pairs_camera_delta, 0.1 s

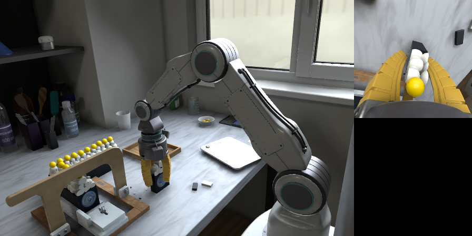R -67 200 891, 7 93 36, 98 0 -19, 44. Camera 541, -6 -93 -36

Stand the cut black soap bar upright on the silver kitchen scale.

position x=+0 y=+0 z=+0 grip=-19
